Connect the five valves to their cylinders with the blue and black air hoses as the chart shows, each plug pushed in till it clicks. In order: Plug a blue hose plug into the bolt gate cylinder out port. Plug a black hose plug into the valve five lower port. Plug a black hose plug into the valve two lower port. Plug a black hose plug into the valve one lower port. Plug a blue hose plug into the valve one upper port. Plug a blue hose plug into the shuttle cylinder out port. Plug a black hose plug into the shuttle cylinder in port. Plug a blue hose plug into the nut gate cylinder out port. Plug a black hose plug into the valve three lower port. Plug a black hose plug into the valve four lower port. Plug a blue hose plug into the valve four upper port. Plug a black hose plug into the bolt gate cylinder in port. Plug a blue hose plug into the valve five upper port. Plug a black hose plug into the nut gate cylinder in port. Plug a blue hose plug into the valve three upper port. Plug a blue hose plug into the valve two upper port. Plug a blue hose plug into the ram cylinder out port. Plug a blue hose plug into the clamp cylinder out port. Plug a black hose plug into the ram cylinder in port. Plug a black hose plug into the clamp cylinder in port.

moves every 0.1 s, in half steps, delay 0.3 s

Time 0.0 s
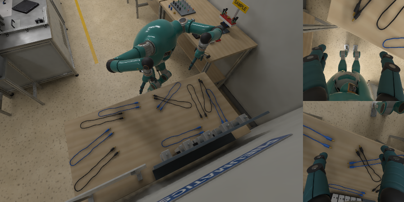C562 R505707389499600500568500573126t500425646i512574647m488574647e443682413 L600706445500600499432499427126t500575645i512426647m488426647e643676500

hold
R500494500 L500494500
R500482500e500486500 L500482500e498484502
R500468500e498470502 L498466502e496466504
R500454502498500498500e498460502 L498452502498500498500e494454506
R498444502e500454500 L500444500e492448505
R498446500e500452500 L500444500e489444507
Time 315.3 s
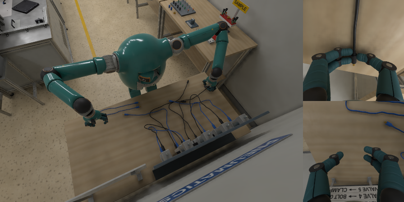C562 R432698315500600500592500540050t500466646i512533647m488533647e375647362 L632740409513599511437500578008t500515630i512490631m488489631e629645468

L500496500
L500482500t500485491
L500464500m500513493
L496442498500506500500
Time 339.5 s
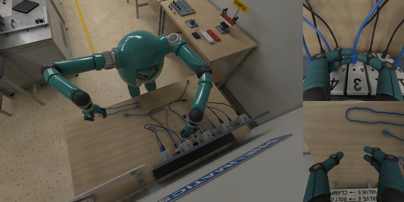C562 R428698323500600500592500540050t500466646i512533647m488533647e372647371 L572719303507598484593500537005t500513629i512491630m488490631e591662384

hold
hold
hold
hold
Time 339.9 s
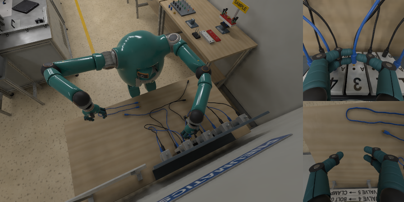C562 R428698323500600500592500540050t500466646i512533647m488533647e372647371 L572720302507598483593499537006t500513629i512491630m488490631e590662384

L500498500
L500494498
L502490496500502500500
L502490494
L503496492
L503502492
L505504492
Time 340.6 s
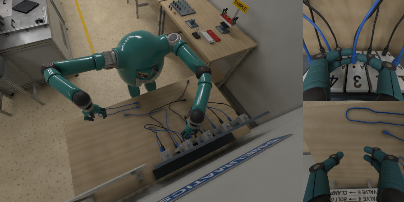C562 R428698323500600500592500540050t500466646i512533647m488533647e372647371 L573718302507598483593499536006t500513629i512491630m488490631e590661383

L503506492
L503504492
L505500492
L505496490t500489494m500510495
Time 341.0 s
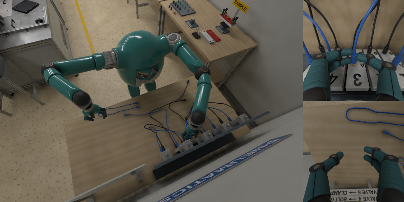C562 R428698323500600500592500540050t500466646i512533647m488533647e372647371 L574719300507598483593500536006t500513629i512491630m488490631e588662382

L505498488
L507500486t500487493i500510494m500511494
L507500486t500486492i500512494m500512493
L507498484t500485491i500512493m500513493
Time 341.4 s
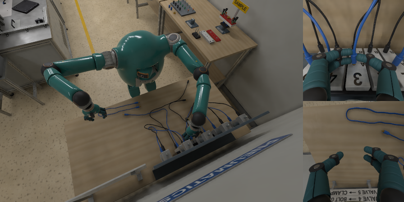C562 R428698324500600500592500540050t500466646i512533647m488533647e372647371 L574719298507598484593500536006t500513629i512491631m488490631e586662381

L507500482
L507500482
L509500483
L500502496500500500500
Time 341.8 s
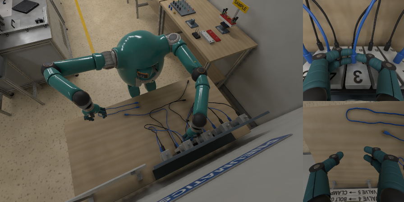C562 R428698324500600500592500540050t500466646i512533647m488533647e372647371 L575719297507598484593499536005t500513629i512491631m488490631e584662380

L500502498
L500502496500500500500
hold
hold
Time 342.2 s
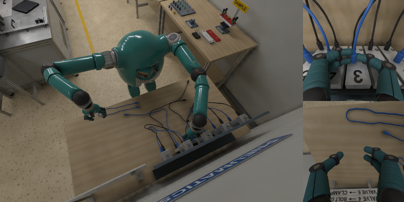C562 R428698324500600500592500540050t500466646i512533647m488533647e372647371 L575719297507598484593499536005t500513629i512491630m488490631e583662380

hold
L500500500
L498500504
hold
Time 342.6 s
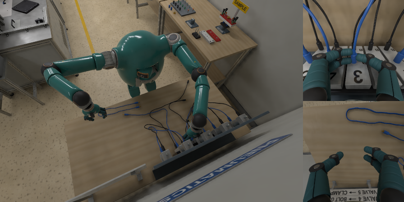C562 R428698324500600500592500540050t500466646i512533647m488533647e372647371 L575719297507598484593499536005t500513629i512491630m488490631e583662380

Lt500489493i500510495m500510494
Lt500488493m500511494
Lt500487492i500511494m500512493
Lt500486492
Lt500491494i500506495m500507495
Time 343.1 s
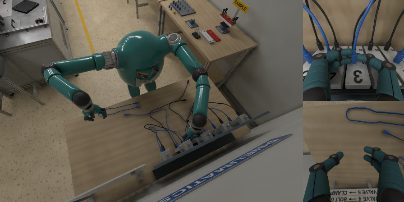C562 R428698323500600500592500540050t500466646i512533647m488533647e372647371 L575719297507598483593499536006t500513629i512491631m488490631e584662380

L498500500t500501498i500496498m500497498
Lt500508501i500489500m500490499
L498492504t500510502i500489501m500490500
L495474510t500509502i500491501m500492501
L491454515500498500500t500503500i500496500
L474438528500492500500i500499500m500499500
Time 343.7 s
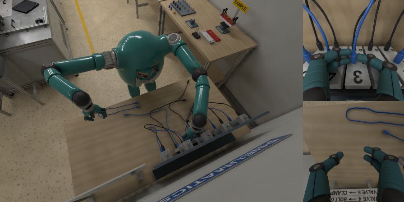C562 R428698323500600500592500540050t500466646i512533647m488533647e372647371 L575719297507598484593499536012t500516629i512487630m488486630e584662380

L455428543500484500500t500499499
L438420554502476500500
L428418559502470502500e503446510
L422416563502464502500
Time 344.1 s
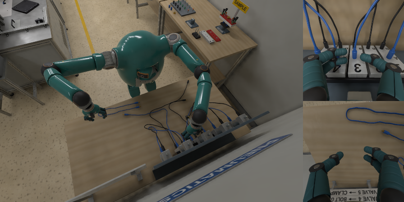C562 R428698323500600500592500540050t500466646i512533647m488533647e372647371 L571708302508598484592499540027t500523630i512479631m488479631e589655383

L420420565502460502500
L411436568502458502500
L405458574504456502500
L403496576504454502500e472482492
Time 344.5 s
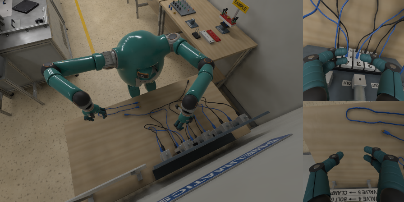C562 R428698323500600500592500540050t500466646i512533647m488533647e372647371 L557692313510598485582500557026t500522629i512479631m488479631e589647385

L403528576502452502500e471494488
L407554574502452502500e469512482
L411564570502452502500e463522478
L413572568502452502500e459526477
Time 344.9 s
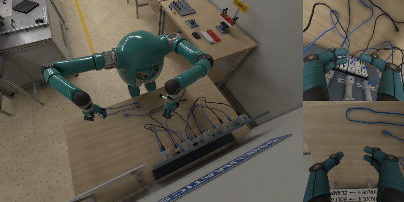C562 R428698323500600500592500540050t500466646i512533647m488533647e372647371 L538684328513599490560500580026t500522629i512479631m488479631e584640384

L411568568500454502500e451526477
L413570568502456502500e449528479
L413570568502456504500e443530478
L413566568500458504500
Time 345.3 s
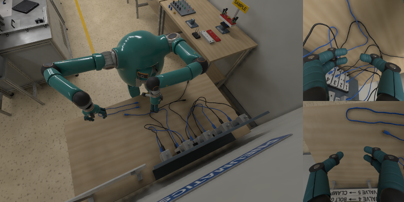C562 R428698323500600500592500540050t500466646i512533647m488533647e372647371 L518697344515599495529500596026t500522629i512479631m488479631e577644380

L417568567500462502500
L426562559500468500500
L434560552500474502500
L447556541500480502500
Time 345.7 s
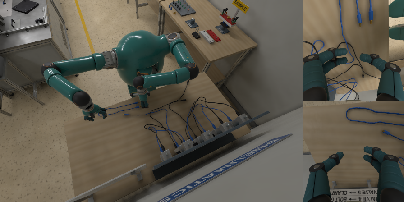C562 R428698323500600500592500540050t500466646i512533647m488533647e372647371 L499712359515599500497500600026t500522629i512479631m488479631e564650375

L462552532500486502500
L479546517
L491538507
L498522502
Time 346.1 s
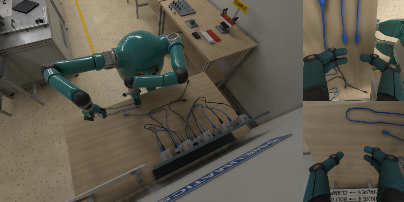C562 R428698323500600500592500540050t500466646i512533647m488533647e372647371 L485725370514599503478500597026t500522629i512479631m488479631e551657373

hold
hold
hold
hold
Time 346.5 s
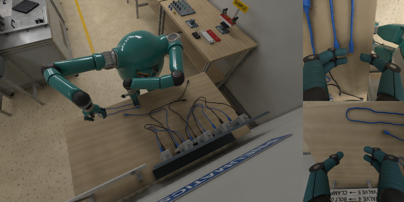C562 R428698323500600500592500540050t500466646i512533647m488533647e372647371 L482733373513599503475500597026t500522629i512479631m488479631e548662373

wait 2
L500502498
L498506496
L496510496
L494510498
L494510498500498500500
L494510496
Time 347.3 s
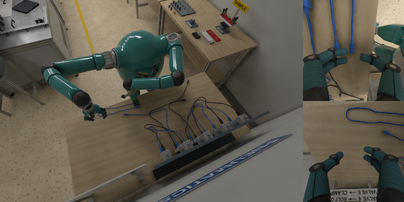C562 R428698323500600500592500540050t500466646i512533647m488533647e372647371 L482733372513599503475500597026t500522629i512479631m488479631e548662373

L496510496
L498510498
L498508498
L498508500
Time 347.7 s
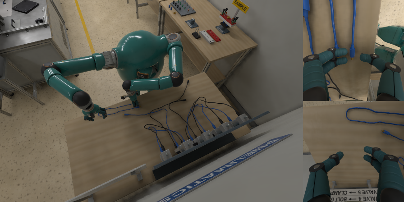C562 R428698323500600500592500540050t500466646i512533647m488533647e372647371 L481736371513599503474500597026t500522629i512479631m488479631e547664373

L500508500
L500508500
L500506500
L500504504
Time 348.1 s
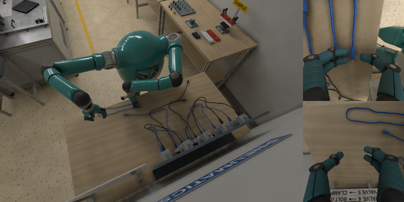C562 R428698323500600500592500540050t500466646i512533647m488533647e372647371 L480737371513599503474500597026t500522629i512479631m488479631e546665373

L497502508
L497502510
L497502508e496494500
L497500508
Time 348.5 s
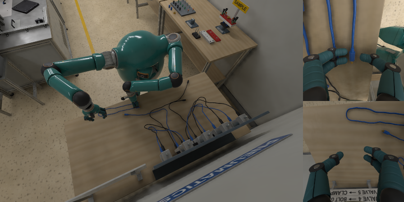C562 R428698323500600500592500540050t500466646i512533647m488533647e372647371 L480738372513599503474500597026t500522629i512479631m488479631e546666373

L497500510
L497500510
L499500508
L500504506
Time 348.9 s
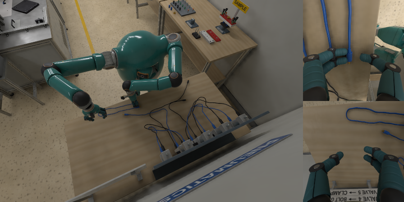C562 R428698323500600500592500540050t500466646i512533647m488533647e372648371 L480739373513599503474500597026t500522629i512479631m488479631e546665373

L500508502
L500510500
L500510500
L500510500
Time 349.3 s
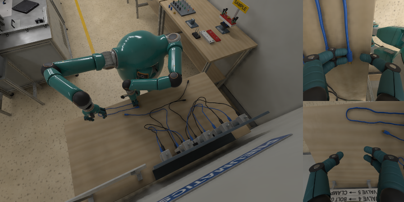C562 R428698323500600500592500540050t500466646i512533647m488533647e372648371 L480739375513599503474500597026t500522629i512479631m488479631e545665373

L500500500
hold
hold
hold
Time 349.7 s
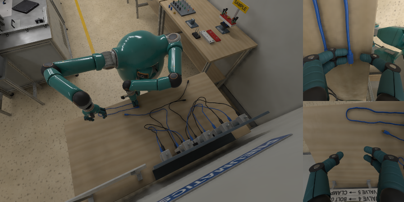C562 R429698323500600500592500540050t500466646i512533647m488533647e372648371 L480741375513599503474501597026t500522629i512480629m488479631e545666373

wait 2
Lt500498500i500502501m500502500
Lt500495500i500505500m500505500
hold
Lt500496500i500505500m500505500
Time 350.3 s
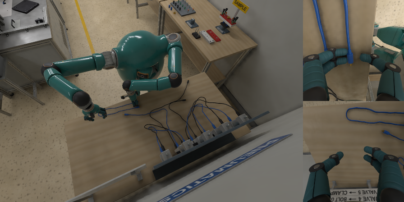C562 R428698323500600500592500540050t500466646i512533647m488533647e372648371 L480740375513599503474500597026t500522629i512479630m488479631e545666373

Lt500497500i500505500m500505500
Lt500497500i500505500m500505500
Lt500497500i500505500m500505500
Lt500497500i500505500m500505500
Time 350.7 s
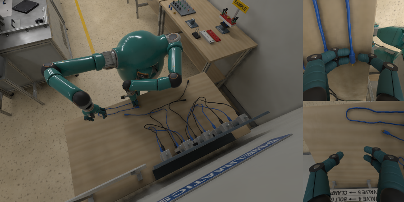C562 R428698323500600500592500540050t500466646i512533647m488533647e372648371 L480741375513599503474500597015t500517629i512485630m488484631e545666373

Lt500501500i500500501m500501500
Lt500496497i500503498m500503498
Lt500491494i500507496m500507496
Lt500486491i500510493m500511493
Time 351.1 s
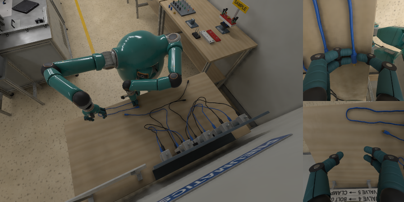C562 R428698323500600500592500540050t500466646i512533647m488533647e372648371 L480740375513599503474500597009t500515630i512489631m488489631e545666373

Lt500486492i500511494m500512494
Li500511494m500512494
L500498500
L500486500
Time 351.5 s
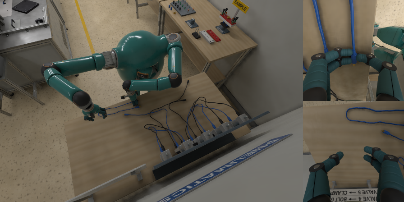C562 R428698323500600500592500540050t500466646i512533647m488533647e372648371 L480741375513599503474500597006t500514629i512490630m488490630e545666373

L500468500t500486491i500512494
L498448498
L496434496502502500500
L494440494502516500500
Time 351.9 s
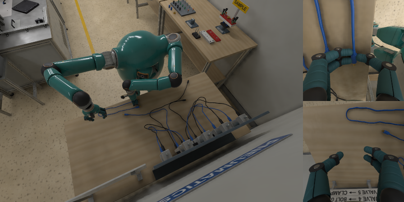C562 R428698323500600500592500540050t500466646i512533647m488533647e372648371 L480737375513599503474500597006t500513629i512491630m488490631e546665373

L494454494500532500500
L494458494500548500500
L495452492500560500500
L493444488500566500500
